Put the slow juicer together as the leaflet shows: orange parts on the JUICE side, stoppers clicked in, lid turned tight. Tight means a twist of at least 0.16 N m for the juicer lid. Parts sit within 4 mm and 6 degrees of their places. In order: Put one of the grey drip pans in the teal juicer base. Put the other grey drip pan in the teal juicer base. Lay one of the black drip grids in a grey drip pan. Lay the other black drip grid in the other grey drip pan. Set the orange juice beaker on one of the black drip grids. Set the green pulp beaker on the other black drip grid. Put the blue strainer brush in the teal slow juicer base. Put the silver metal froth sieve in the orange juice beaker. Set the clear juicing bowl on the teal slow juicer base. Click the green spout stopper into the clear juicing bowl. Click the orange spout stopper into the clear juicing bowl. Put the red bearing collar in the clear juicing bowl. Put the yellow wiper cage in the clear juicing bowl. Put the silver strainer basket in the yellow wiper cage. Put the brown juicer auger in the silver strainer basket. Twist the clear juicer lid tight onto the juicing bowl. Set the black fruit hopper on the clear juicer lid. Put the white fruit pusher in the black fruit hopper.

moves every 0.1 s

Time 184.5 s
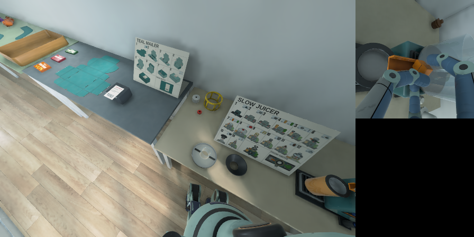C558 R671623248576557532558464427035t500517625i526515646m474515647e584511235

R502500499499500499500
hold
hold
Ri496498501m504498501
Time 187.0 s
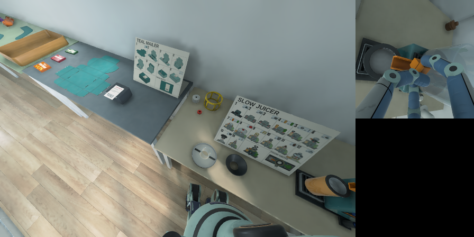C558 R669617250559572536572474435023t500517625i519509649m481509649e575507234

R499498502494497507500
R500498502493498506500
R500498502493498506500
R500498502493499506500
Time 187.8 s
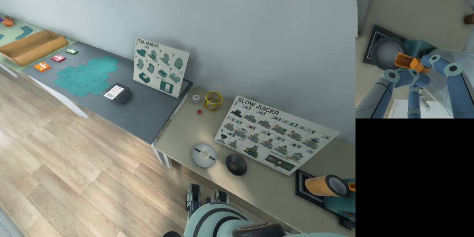C558 R668616252543587523579475444023t500517625i519509649m481509649e574507235

R501499501491500504500
R501500501491501503500
R501501501491501502500
R501500502491501501500
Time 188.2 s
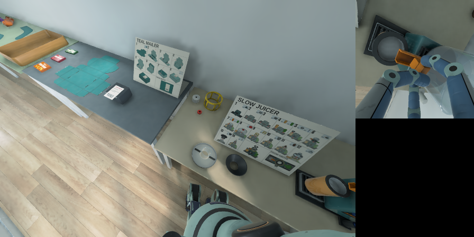C558 R668616252539591510580471447023t500517625i519509649m481509649e575508237

R501500502491501500500
R502501502491501500500
R502501501491501500500
R502501501491501499500
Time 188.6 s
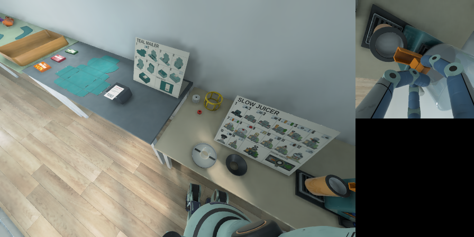C558 R669616252539592497579465450023t500517625i519509649m481509649e576509240

R501501501491501498500
R501501501492500498500
R502501500492500498500
R502502500491501498500
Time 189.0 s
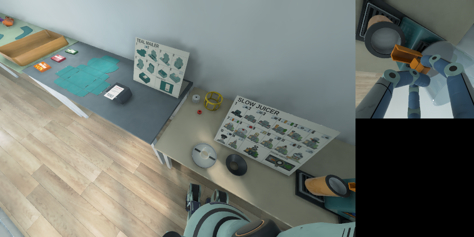C558 R670617252542590485578456455023t500517625i519509649m481509649e577510242

R502502500492501497500
R502501500493500497500
hold
hold
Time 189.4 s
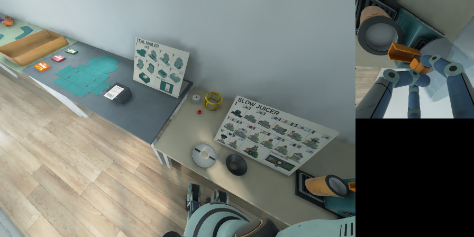C558 R671617251544586476576449459023t500517625i519509649m481509649e578511244

hold
hold
R501503499500500499500
R502506498499500498500
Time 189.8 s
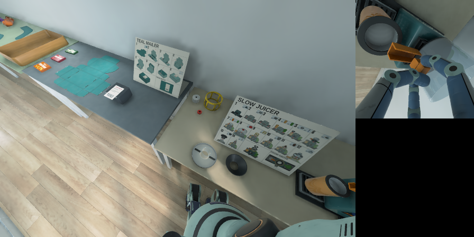C558 R671617251545586476575449458023t500517625i519509649m481509649e578511244

R503507497499500498500
R503506498499500498500
hold
R500501500
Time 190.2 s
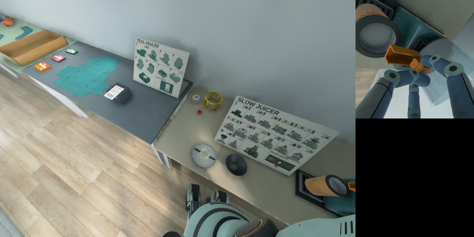C558 R672620250547584475574446459023t500517625i519509649m481509649e580512245

hold
hold
R500500499501498500500
R500500499503496500500
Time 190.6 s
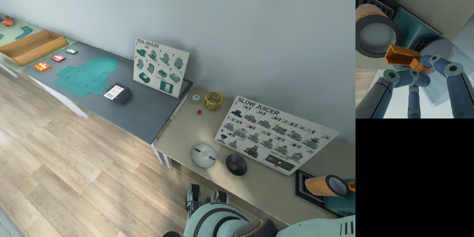C558 R672620250548585477575447460023t500517625i519509649m481509649e579512245

R500500498503495500500
R499500499503495500500
R499500499503495500500
R500500499503496500500
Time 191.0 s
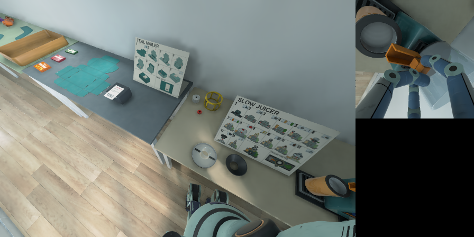C558 R672620250549586484578449463023t500517625i519509649m481509649e578510243

R500500499
R500500499501499500500
hold
hold
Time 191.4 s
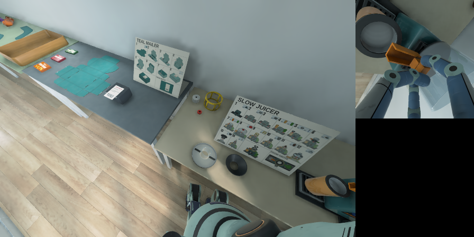C558 R672620250549586486578449464023t500517625i519509649m481509649e578510242

hold
R501500501
R501501501
R500503500
R499504500
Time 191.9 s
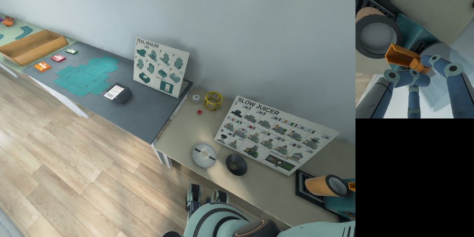C558 R672621250550586486578449464023t500517625i519509649m481509649e578510242

R500504500
hold
hold
hold
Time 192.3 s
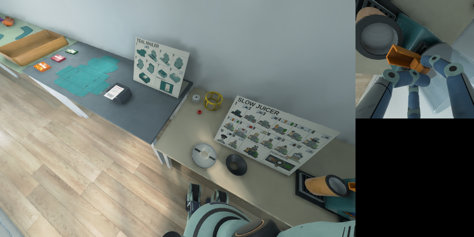C558 R672622250549586486578449464023t500517625i518509649m480509649e579511243

hold
R500503500
R500506500
R500506500
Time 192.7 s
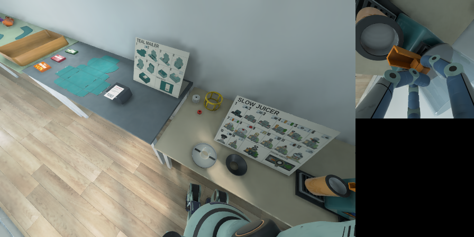C558 R672623250549586486578449464023t500517625i518509649m480509649e579511243

R500505500
R500504500
R500505501
R500506500
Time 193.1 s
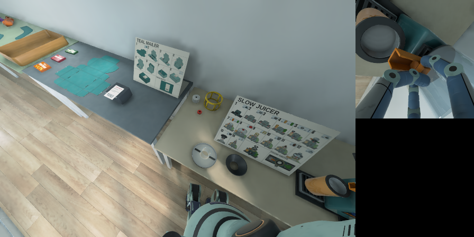C558 R672624250550586486578449464023t500517625i518509649m481509649e580512243

R500506500
R500504500
R500503500
hold
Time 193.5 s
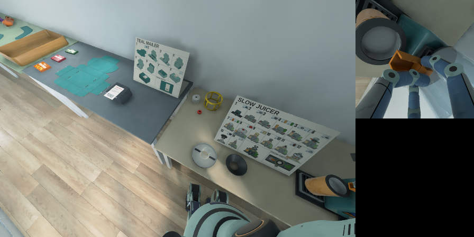C558 R672626250550586486578449464023t500517625i518510649m481509649e581512243

hold
Ri504502499m496502499
hold
Ri504502499m496503499
Ri506504500m494504500
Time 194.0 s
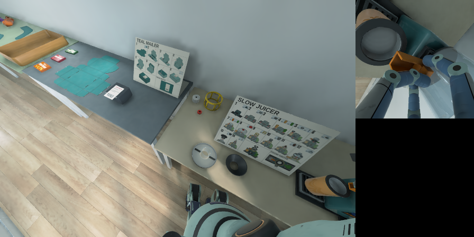C558 R672626250550586486578449464029t500518624i521511648m477511648e581512244

Ri506503501m494503501
Ri504502501m496502501
Ri501501501m499501501
hold
hold
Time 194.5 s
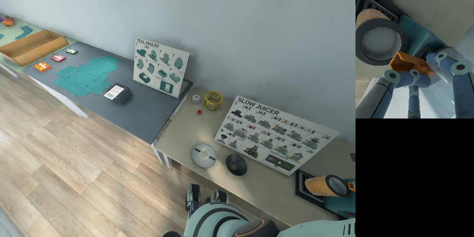C558 R672626250550586486578449464037t500518624i526515649m472514649e581512244

R501494499500501504500
R501488499501502508500
R501487500503502510500i501500499m500500499
R502489500504503510500i501501499m500501499
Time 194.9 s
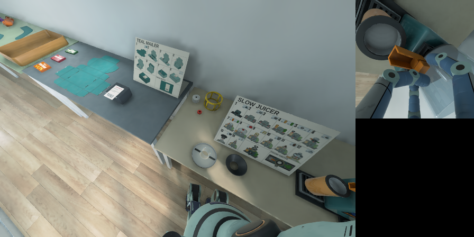C558 R672622250541590487582457461036t500517625i526515649m473514649e581512242

R503491500503503511500i501501499m500501499
R503493500503502512500i501501499m499501499
R503494499503503511500
R504495498503503511500m500501499
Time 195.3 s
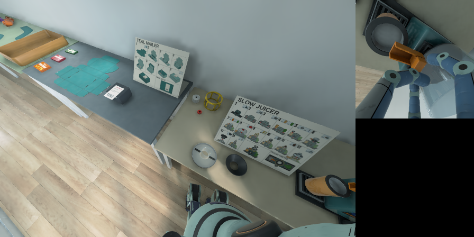C558 R672619250525596490586474456037t500517625i527515647m472515647e585513241

R504497498503502510500
R504498499503502508500
R502499500501502505500
hold
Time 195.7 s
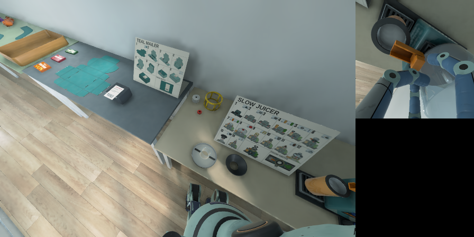C558 R673618249512599493587486453037t500517625i527516647m473516647e590516241

R500501500500500500500
hold
Rt500498500
Rt500492507
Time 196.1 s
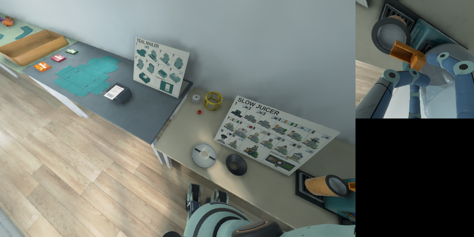C558 R673618249512599493587486453037t500517625i527516647m473516647e591516241

Rt500494502
Rt500494502
Rt500494502
Rt500494502
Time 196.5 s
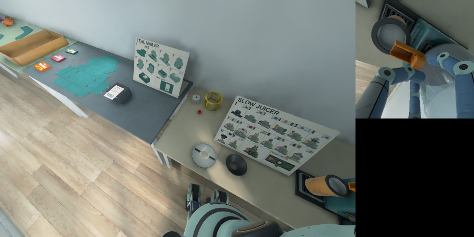C558 R673618249512599493587486453032t500508629i527516647m473516647e591516241

Rt500494502
Rt500494502
Rt500494502
Rt500494501
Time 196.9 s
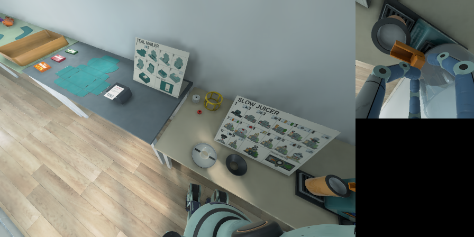C558 R673618249512599493587486453026t500500632i527516647m473516647e591516241

Rt500494501
Rt500494501
Rt500494501
Rt500472512i497499500m503498500
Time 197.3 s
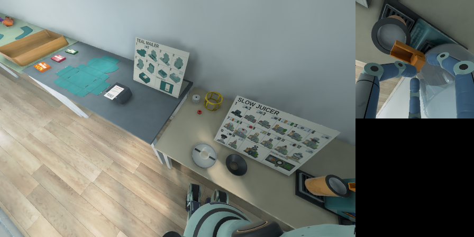C558 R673618249512599493587486453030t500493633i527516647m473516647e591516241

Rt500450513
Rt500469509
R500504500t500500502
R499508500t500511500
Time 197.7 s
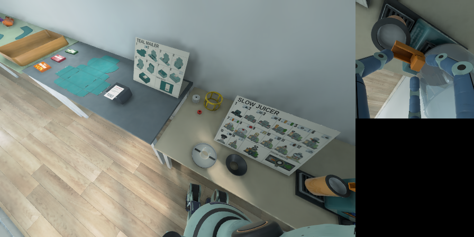C558 R673619249512599493587486453051t500457647i525515647m476514647e591516241

R499510501t500512500
R499509501t500503499i495497498m505497499
R499506501t500512496i483490492m517490493
R500502500t500503500i497498499m503498499
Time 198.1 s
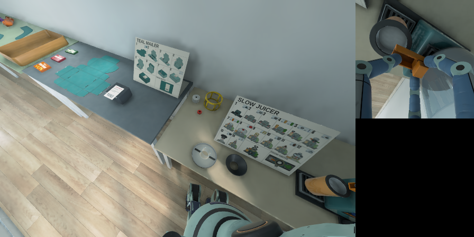C558 R673622250512599493587486453034t500470645i519511645m481511645e592517241

Rt500511497i488493495m511494495
Rt500499502i506505502m494506502
Ri507506502m493507502
Rt500500502i504504502m497505502
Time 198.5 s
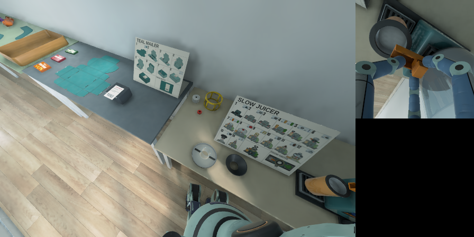C558 R673622250512599493587486453036t500474646i522513646m478513646e592517241

Rt500503501m499501501
Rt500505500i500500501m500499500
Rt500505500i501500500
Rt500505500i500500499
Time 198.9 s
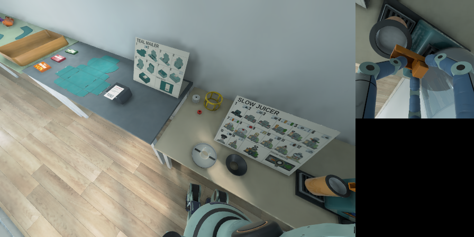C558 R673622250512599493587486453035t500478647i524514647m476514647e592517241

Rt500505500i500500499
Rt500505500
Rt500505500
Rt500505500
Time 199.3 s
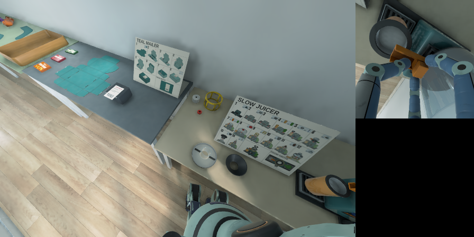C558 R673622250512599493587486453031t500485647i524514646m476513647e592517241

Rt500505500
Rt500505500
Rt500505500
Rt500505500
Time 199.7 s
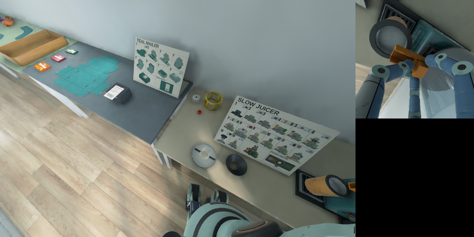C558 R673622250512599493587486453027t500491647i524514646m476513647e592517241

Rt500505500
Rt500507496i490494497m511494496
Rt500502500i497498500m504498500
Rt500499501i497499501m503498501
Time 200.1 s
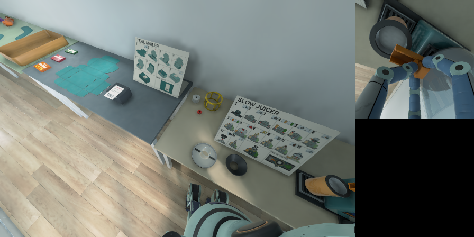C558 R673622250512599493587486453016t500497645i520511645m481511645e592517241

Rt500506497i492496497m508496497
Rt500519487i476487486m524487485
Rt500528477i465480472m535480471
Ri465480472m535481472
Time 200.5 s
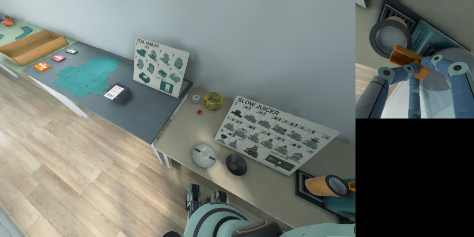C558 R673622250512599493587486453011t500500644i518510645m483509645e592517241

R500501500t500524480i466481473
Rt500523481
hold
hold
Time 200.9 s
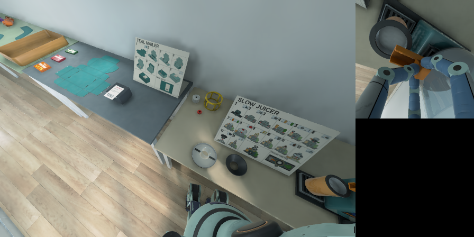C558 R673623250512599493587486453011t500500643i518510644m483509644e592517241

R499501501
R498503501
R499505501
R499507500
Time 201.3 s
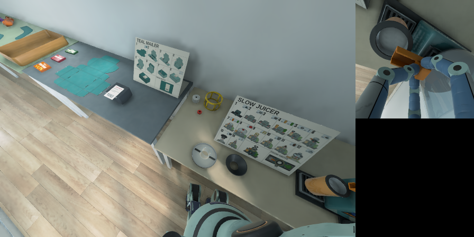C558 R673624250513599493587485453011t500501643i518510644m483509644e592517242

R500509500
R500510500t500522483i465483474
R501508500t500519485m534484474
Rt500517486i468488476m533488475
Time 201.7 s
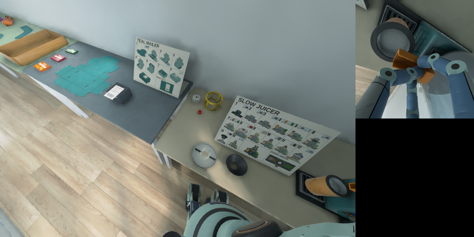C558 R672625250513599493587485453012t500506639i517503643m483503643e593517242

R503501499
R503497499
R503495499
R502494499t500517486i467488476
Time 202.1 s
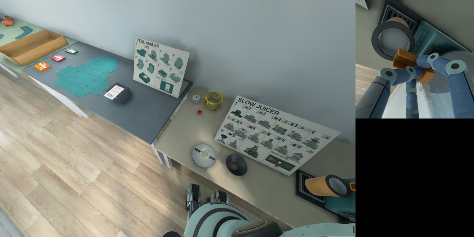C558 R672623250512599493587486453012t500507639i518502643m483502643e592517242

Rm533489476
R503498500
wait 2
R503499499
hold
Rt500514487i470489478m530488477
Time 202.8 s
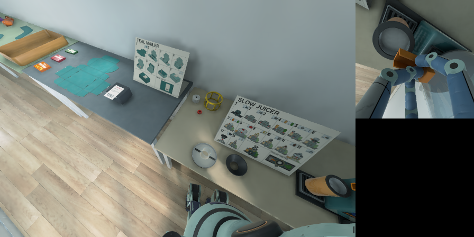C558 R672623250512599493587486452012t500507639i517499642m483500642e592517241

R501500500t500502495i479493487m521493487
R499500501t500480505i497503499m503503499
R498500502t500468507i510511504m490512504
R497499502t500472507i513514505m487514505
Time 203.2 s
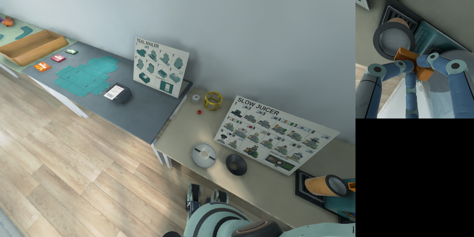C558 R671623251512599493587486453023t500483645i521505644m480505644e591516242

Rt500481502i510515504m490516504
R499500501t500490501i503508502m497509502
Ri499504500m500504500
hold
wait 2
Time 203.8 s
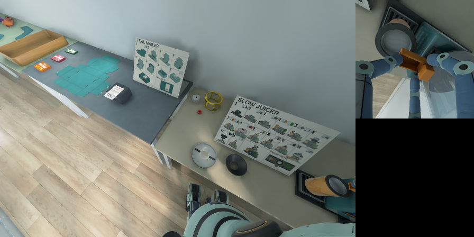C558 R671623251512599493587486453045t500469647i526515646m473516647e591516242

hold
R502500499500500499500
R504500497499500498500
R505499497498500497500
R505499498498500497500
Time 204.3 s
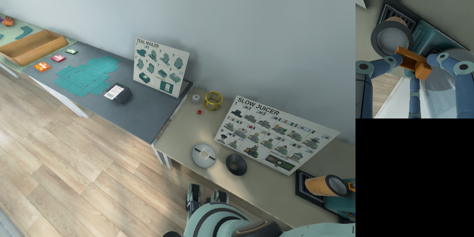C558 R672623250515599492586483453045t500469647i526515646m473516646e591516242

R503499499
R501500499
hold
hold
Rt500498500i492495500m508495500
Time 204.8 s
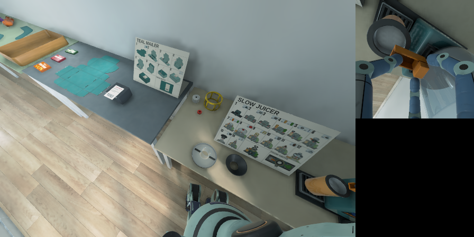C558 R673623250516598491586481453045t500469647i526515646m473516646e591516242

Ri491494502m509494502
Rt500499500i491494501m510494501
Ri491494499m510494499
Ri487493497m513493497
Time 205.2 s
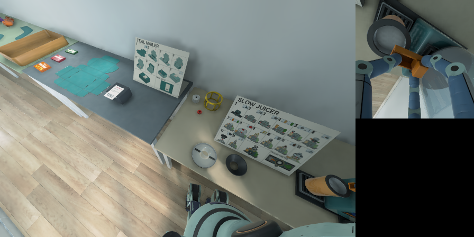C558 R673622250516598491586481453034t500468647i519509648m481510649e591516242

Ri485494496m516494496
Ri485496496
hold
Ri485497495
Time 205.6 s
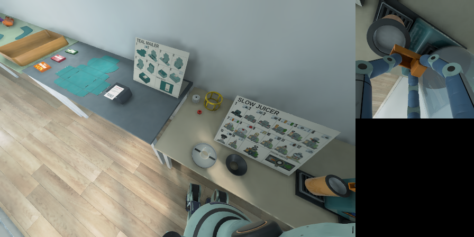C558 R673622250517598491586481453032t500468647i519508650m482507650e591516242

Rm515497494
hold
hold
R500502500
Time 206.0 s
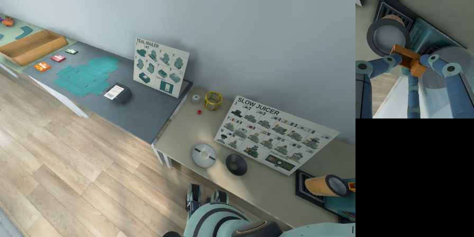C558 R673622250517598491586481453032t500468647i519508650m482507650e590516242

R500503500
R500505500
R500507500
R500509500
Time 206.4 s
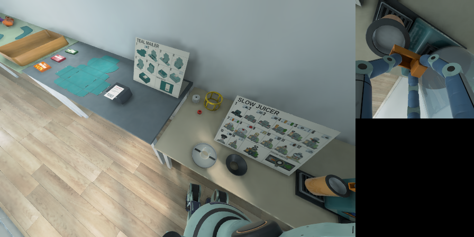C558 R674623250517598491586481453032t500468647i518507650m482507649e591516242

R500510500
R500506500
hold
hold
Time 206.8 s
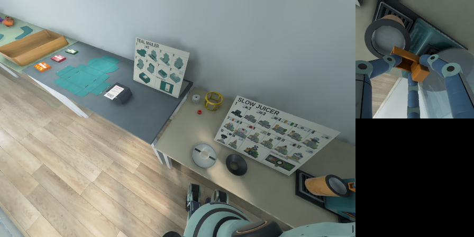C558 R674624249517598491586481453031t500468647i518507650m482506649e592517242

Ri508505500m489506500
Ri511506500m490506499
Ri511506500m490506499
Ri506503500m495503500
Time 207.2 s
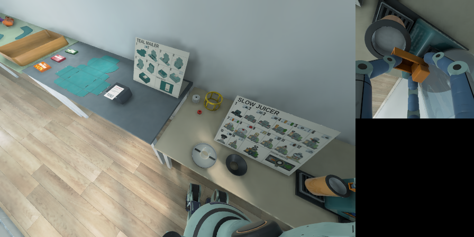C558 R673625249516598491586481453044t500468646i527512649m473512648e592517242

Ri498499500m500500501
Ri495498500m503498501
Ri495498500
Ri497498500
